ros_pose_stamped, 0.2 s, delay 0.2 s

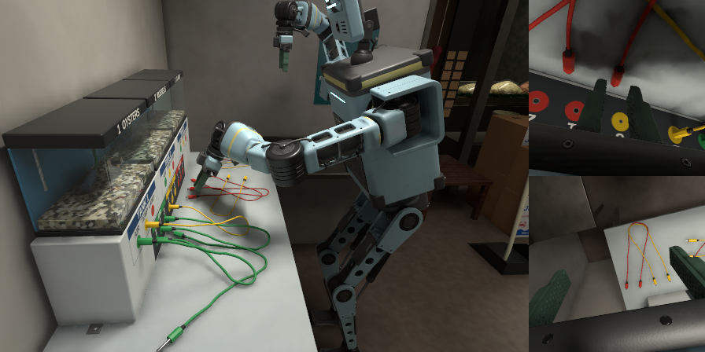R 295 -316 401, 0 0 -100, 0 100 0, 110. L 623 78 47, 49 12 -87, -21 98 1, 24. Base. Camera 479 1061 545, -8 -90 -42, -100 7 3
right_pose: {position: {x: 0.2945, y: -0.3159, z: 0.4009}, orientation: {x: 0.000, y: -1.000, z: 0.000, w: 0.000}}
right_gripper: {position: 0.1100}
left_pose: {position: {x: 0.6227, y: 0.0784, z: 0.0468}, orientation: {x: -0.099, y: 0.961, z: 0.034, w: 0.256}}
left_gripper: {position: 0.0240}
base: {forward: 0.0000, left: 0.0000, turn_left: 0.000}

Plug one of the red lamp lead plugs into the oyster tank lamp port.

right_pose: {position: {x: 0.2946, y: -0.3160, z: 0.4009}, orientation: {x: 0.000, y: -1.000, z: -0.001, w: 0.000}}
left_pose: {position: {x: 0.6376, y: 0.0818, z: 0.0177}, orientation: {x: -0.102, y: 0.961, z: 0.033, w: 0.255}}
base: {forward: 0.0002, left: 0.0000, turn_left: 0.000}
